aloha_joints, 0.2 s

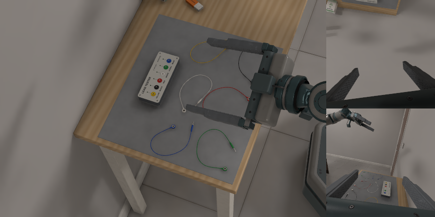R joints 58 30 -20 78 -68 86 -51, 700 -150 335, 4 97 -23, 100 -4 0, 128. L joints 0 105 22 131 63 -39 -105, 598 378 476, 93 -22 -30, 13 94 -31, 128. Torso joints 771. Camera 459 905 1409, 19 -42 -89, -97 -23 -10
[0.009, 1.831, 0.380, 2.287, 1.108, -0.686, -1.838, 1.00, 1.020, 0.529, -0.349, 1.366, -1.180, 1.501, -0.883, 1.00, 0.771]

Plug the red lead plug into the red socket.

[0.016, 1.726, 0.359, 2.323, 1.003, -0.679, -1.857, 1.00, 1.022, 0.528, -0.350, 1.365, -1.181, 1.501, -0.881, 1.00, 0.771]
